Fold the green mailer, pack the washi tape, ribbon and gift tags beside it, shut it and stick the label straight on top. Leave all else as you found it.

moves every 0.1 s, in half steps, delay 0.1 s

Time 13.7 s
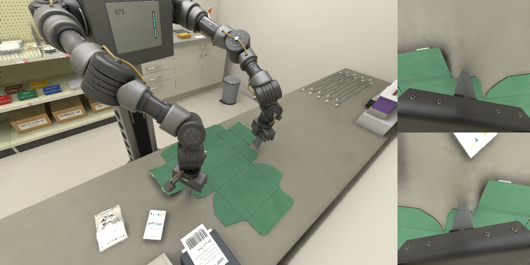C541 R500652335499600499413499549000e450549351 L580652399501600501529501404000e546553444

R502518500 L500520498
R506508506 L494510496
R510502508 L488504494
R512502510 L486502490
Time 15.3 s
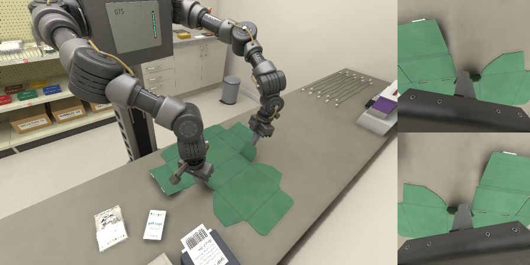C541 R510642343513599511414506551000e446545347 L570642391487599489531494405000e552547449

R551498543502516500500 L448500461502484502500
R549512543502518502500 L446514461504482500500
R546526541500518504500 L448526463504482500500
R540542536500516506500 L458540469504482498500
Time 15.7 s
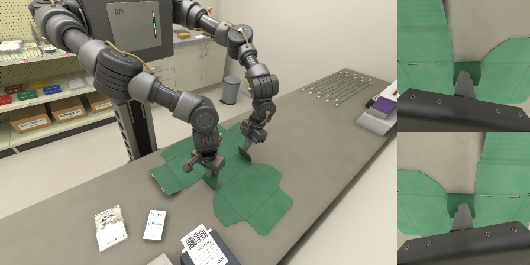C541 R520643351513599510421504561000e455547356 L559643383487599490543496410000e547548443

R532548526498514506500e551542587 L470546476504484498500
R520542516498512504500e533538570 L482542486502490500500
R510532508e519534548 L490532492502494500500
R502518502500504500500e506522524 L494518496
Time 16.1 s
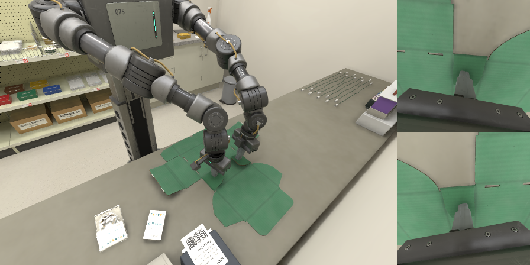C541 R526651356510599509427502568000e465556373 L553652378489599491551498414000e536556436

R500504500e502506508 L498502498
R500478500e498484488 L500478500500500498500
R502454500498500502500e498462476 L500454500502500496500
R502432502496500504500 L500432500
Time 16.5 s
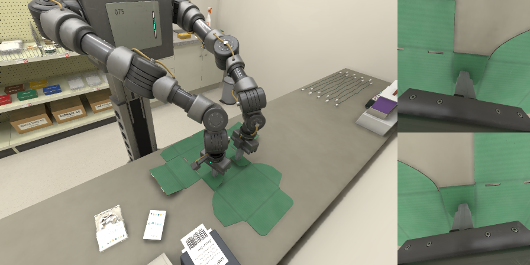C541 R526650356510599509428502569000e466557375 L553650378490599492552498414000e534556435

R494426506496498504500 L496426506504502496500
R464440514496494506500 L492438538504506496500
R432456523494488506500 L489456570506512494500
R406478529494486506500 L491480598504514494500
